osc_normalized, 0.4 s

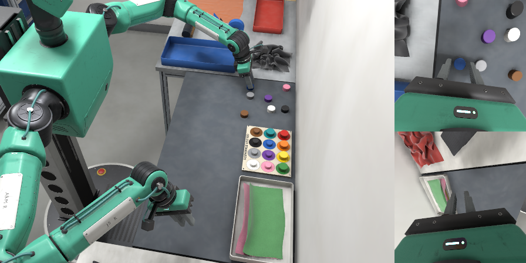R 511 -338 152, 42 0 -91, -91 -1 -42, 20. L 634 422 37, 34 0 -94, 0 -100 0, 44. Base. Camera 637 -817 1092, -13 65 -75, 98 19 0

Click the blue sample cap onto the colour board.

[0.000, 0.000, 0.000, 0.000, 0.000, 0.000, 0.64, -0.003, 0.005, -0.100, 0.000, 0.000, 0.000, 0.19, 0.000, 0.000, 0.000]
